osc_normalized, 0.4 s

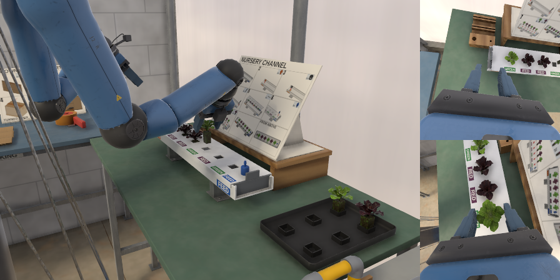R 514 32 1026, 2 62 -78, 100 -3 0, 59. L 414 396 1124, 64 -6 -77, -9 -100 1, 38. Base. Camera 45 -847 1321, 45 83 -33, 87 -48 -2

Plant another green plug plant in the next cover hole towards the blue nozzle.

[-0.013, 0.016, -0.064, 0.009, -0.007, 0.021, -0.25, 0.000, 0.000, 0.000, 0.000, 0.000, 0.000, 0.19, 0.000, 0.000, 0.000]
